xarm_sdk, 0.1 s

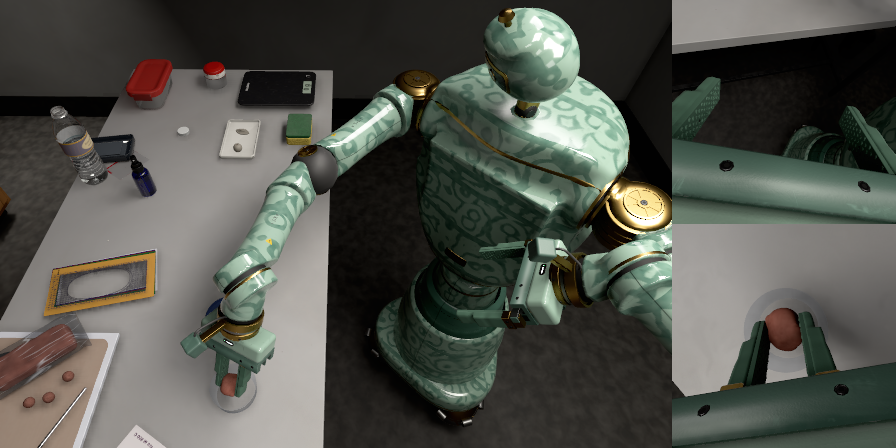R 726 -71 47, 42 14 -90, 31 -95 0, 28. L 383 134 207, 22 -73 -65, -94 -32 4, 110. Camera 788 238 788, -44 -45 -78, -71 70 0
right.set_servo_cartesian([725.5, -71.2, 46.7, -179.8, -26.2, 17.7])
right.set_gripper_position(216)
left.set_servo_cartesian([383.2, 134.0, 206.8, 176.3, -49.2, -68.3])
left.set_gripper_position(850)

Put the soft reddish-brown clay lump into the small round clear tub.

right.set_servo_cartesian([725.4, -70.4, 27.0, -179.7, -26.2, 17.7])
right.set_gripper_position(212)
left.set_servo_cartesian([383.3, 133.8, 206.8, 176.4, -49.3, -68.4])
